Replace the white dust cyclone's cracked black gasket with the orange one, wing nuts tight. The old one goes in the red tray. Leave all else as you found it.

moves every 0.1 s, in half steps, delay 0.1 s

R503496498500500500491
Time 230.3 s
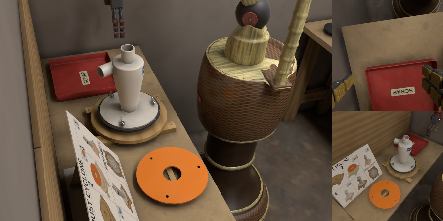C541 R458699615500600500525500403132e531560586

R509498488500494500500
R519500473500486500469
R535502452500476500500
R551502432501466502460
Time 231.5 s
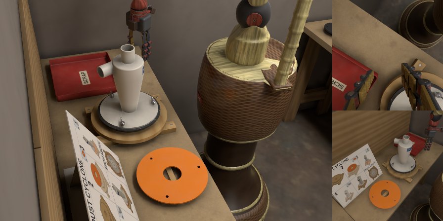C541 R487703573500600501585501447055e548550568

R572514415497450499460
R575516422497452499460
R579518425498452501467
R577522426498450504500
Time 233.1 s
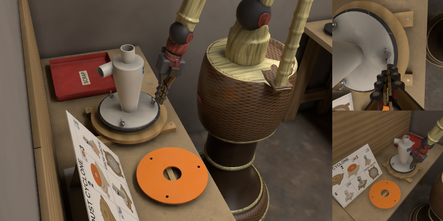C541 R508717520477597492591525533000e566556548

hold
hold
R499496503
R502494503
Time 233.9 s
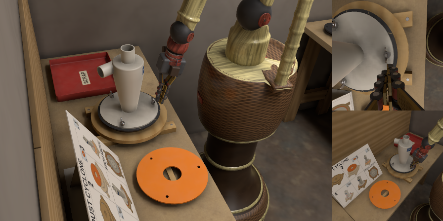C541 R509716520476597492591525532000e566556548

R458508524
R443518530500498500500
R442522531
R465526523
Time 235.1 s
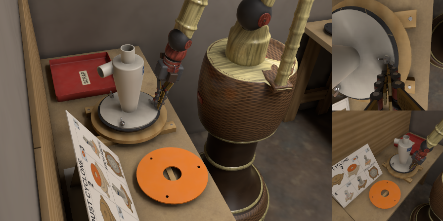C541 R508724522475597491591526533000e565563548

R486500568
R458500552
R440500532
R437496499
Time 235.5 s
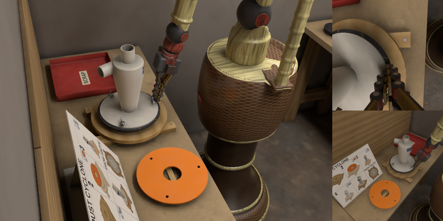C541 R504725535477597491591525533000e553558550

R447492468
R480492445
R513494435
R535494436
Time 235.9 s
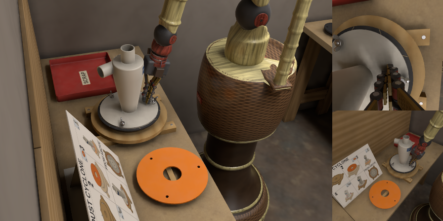C541 R496724527477597492591525533000e546559546

R547496450
R552498486
R555500524
R544502553
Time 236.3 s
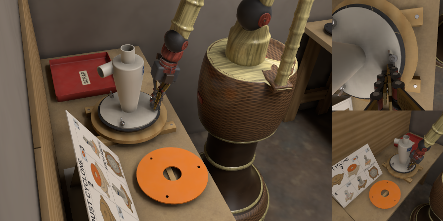C541 R505724520475597492591526533000e561562546

R524502567
R490500568
R461498557
R444498534
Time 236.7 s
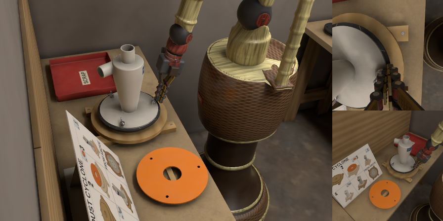C541 R507724532476597490591526533000e559559550

R437498511
R451494475
R476492447
R505492433
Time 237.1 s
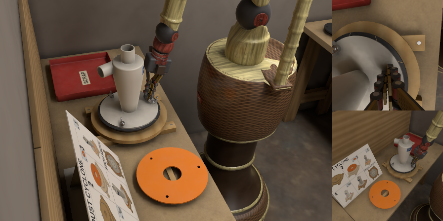C541 R496725531477597491591525533000e545558548

R523492432
R545496454
R555498480
R557500516
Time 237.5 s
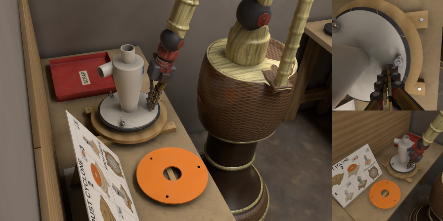C541 R502723519476597492591525533000e556561544

R549500546
R526500566
R497498571
R465500559
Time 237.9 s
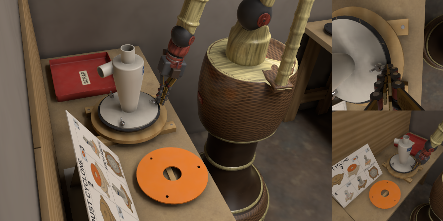C541 R509723529476597491591526533000e563560549

R445500541
R436496509
R441494481
R471492452
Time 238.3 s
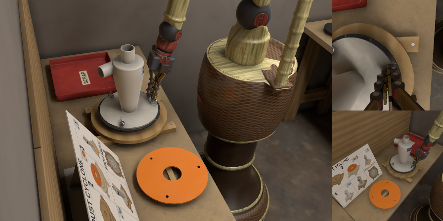C541 R498724534477597491591525533000e547558550

R505494435
R528494431
R540494441
R550496474
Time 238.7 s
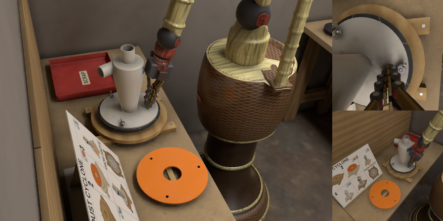C541 R499724521476597492591525533000e551560544

R559498510
R551500545
R532500565
R499500567
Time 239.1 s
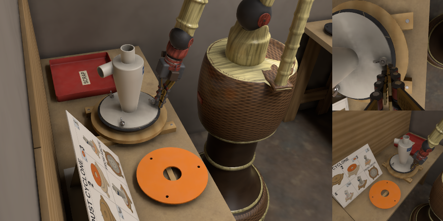C541 R509723524476597491591526533000e563561547

R470500561
R449498543
R437496520
R445494485
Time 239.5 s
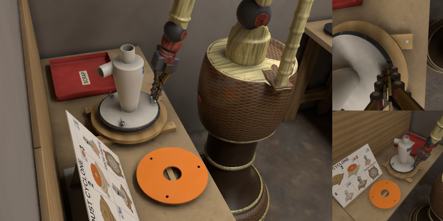C541 R502724535477597491591525533000e552558550

R463494455
R494494437
R520494434
R540494445
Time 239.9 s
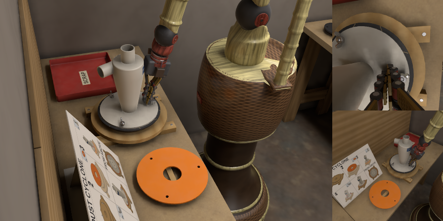C541 R496723525477597492591525533000e547558546

R550496467
R555498503
R553500537
R531500558
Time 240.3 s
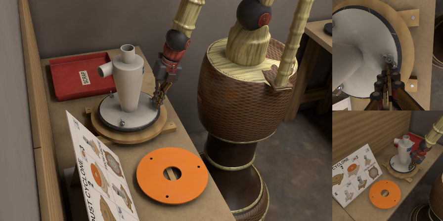C541 R507723521476597492591526533000e560560545

R505500566
R475500561
R458496547
R469482527
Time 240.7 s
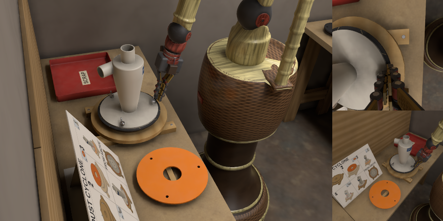C541 R506723534476597491591526533000e557558550

R490466510502502499510
R502462496502504496508
R503468489501504495500
R500484491501504495500
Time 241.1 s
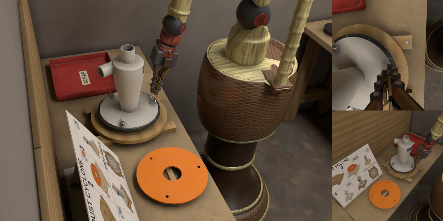C541 R503717535478597492592523532000e551552550

R499496498501502497500
hold
hold
Re489502497
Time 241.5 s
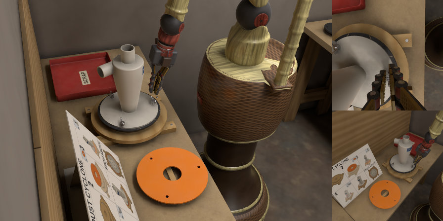C541 R503716534480598493593521531006e548549549

hold
hold
hold
hold
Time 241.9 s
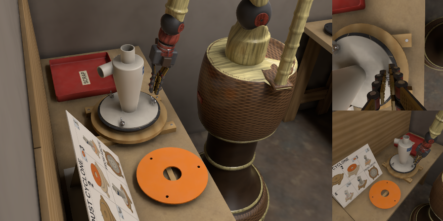C541 R503716534480598493593521531006e547549548

Re461492488
Re455490486
R502498499499502498516
R500502488502508492500
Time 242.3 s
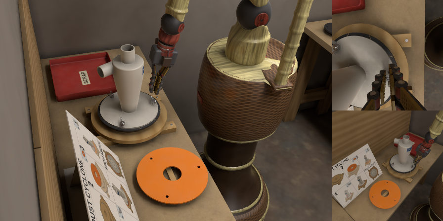C541 R503716534480598492593521531006e547549548

R498506476504512484526
R499508470503514482500e461508467
R503506473503514482500
R509500476501510486500
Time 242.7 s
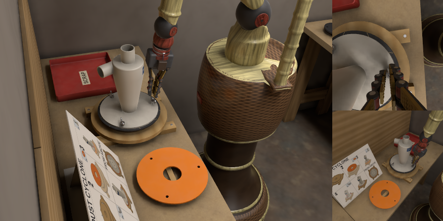C541 R502718530488599497596512524010e540548543

hold
R503498501
hold
hold
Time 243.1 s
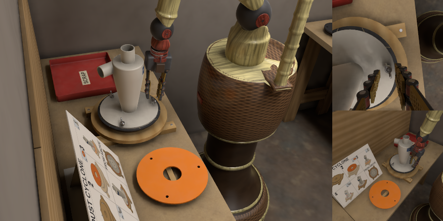C541 R503718527493600498597508521032e539549541

hold
hold
R501502502498490501500
R502506503499480503500
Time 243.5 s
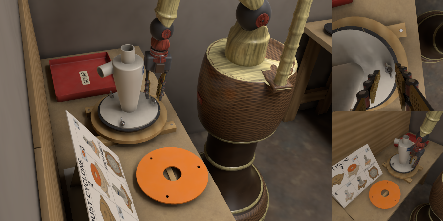C541 R503718527492600498597508522032e539549541

R502514503501482502500
R503518501501490502500
R503520501
R501518502498498501500
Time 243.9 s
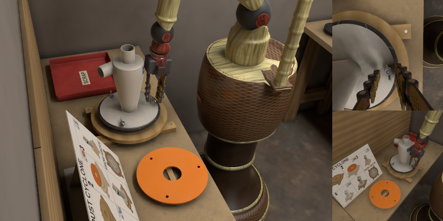C541 R503722527492600497594509532032e536551540

R502510503
hold
R501496502500500500500
R501496502500500500468
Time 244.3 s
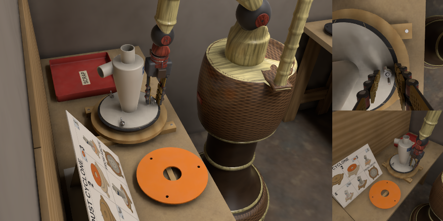C541 R503724527492600497594509533032e533553539

hold
hold
hold
hold
